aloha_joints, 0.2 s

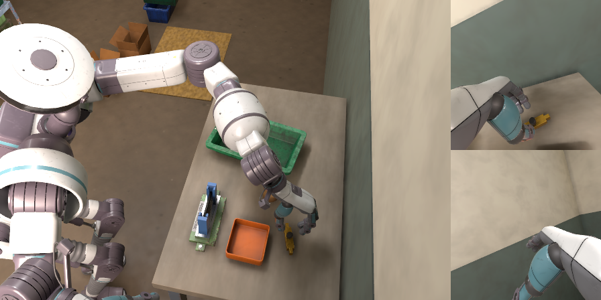R joints 22 53 83 144 56 -95 76, 404 -606 328, 85 5 -53, 27 -90 35, 119, tips 21 -14 152, 30 130 154, 6 130 155. L joints 132 2 -91 84 66 -75 82, 767 -308 69, -9 -15 -98, -99 12 7, 38, tips 21 -29 153, 34 -87 154, 9 -87 154. Torso joints 286. Base. Camera 488 -842 1122, 10 62 -78, 99 -15 0
[2.309, 0.034, -1.582, 1.460, 1.145, -1.304, 1.434, 0.32, 0.021, -0.029, 0.153, 0.034, -0.087, 0.154, 0.009, -0.087, 0.154, 0.381, 0.922, 1.454, 2.510, 0.972, -1.663, 1.328, 1.00, 0.021, -0.014, 0.152, 0.030, 0.130, 0.154, 0.006, 0.130, 0.155, 0.286, 0.000, 0.000, 0.000]

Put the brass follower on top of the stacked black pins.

[2.291, 0.028, -1.588, 1.456, 1.135, -1.304, 1.445, 0.32, 0.022, -0.028, 0.154, 0.033, -0.087, 0.154, 0.009, -0.087, 0.154, 0.381, 0.922, 1.454, 2.510, 0.971, -1.663, 1.328, 1.00, 0.021, -0.014, 0.152, 0.030, 0.130, 0.154, 0.006, 0.130, 0.155, 0.286, 0.000, 0.000, 0.000]
